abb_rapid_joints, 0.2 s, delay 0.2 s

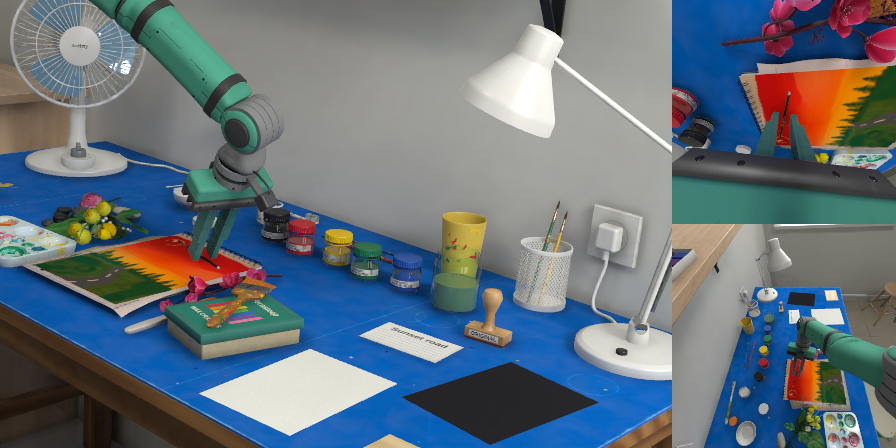R joints 36 93 127 83 97 80 27, 412 -513 27, 43 26 -87, -52 86 0, 20. Camera -1322 -628 602, 96 -5 -29, -3 -100 8
MoveAbsJ [36.2,92.9,127.3,82.9,97.5,79.7,26.9], vmax, fine, tool0;
g_MoveTo 20.2;

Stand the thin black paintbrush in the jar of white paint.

g_MoveTo 5.3;
